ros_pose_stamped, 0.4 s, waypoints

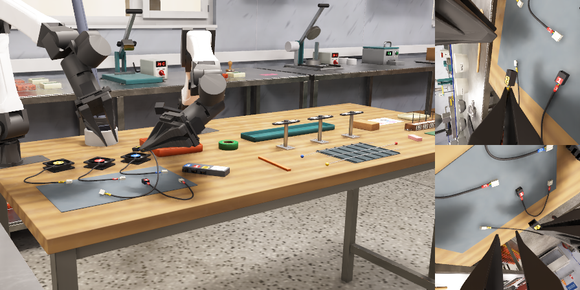R 374 -171 103, 58 12 -81, 31 88 35, 23. L 447 -124 90, -5 -86 -50, 9 49 -86, 3. Camera 1400 -715 369, -74 63 -24, 64 76 1
right_pose: {position: {x: 0.3743, y: -0.1706, z: 0.1027}, orientation: {x: 0.204, y: 0.928, z: 0.127, w: 0.284}}
right_gripper: {position: 0.0226}
left_pose: {position: {x: 0.4475, y: -0.1239, z: 0.0903}, orientation: {x: -0.051, y: -0.865, z: 0.500, w: 0.000}}
left_gripper: {position: 0.0033}

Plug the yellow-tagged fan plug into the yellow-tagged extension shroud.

right_pose: {position: {x: 0.3588, y: -0.1948, z: 0.0963}, orientation: {x: 0.390, y: 0.885, z: 0.152, w: 0.204}}
right_gripper: {position: 0.0222}
left_pose: {position: {x: 0.4475, y: -0.1238, z: 0.0904}, orientation: {x: -0.051, y: -0.865, z: 0.500, w: 0.000}}
left_gripper: {position: 0.0000}
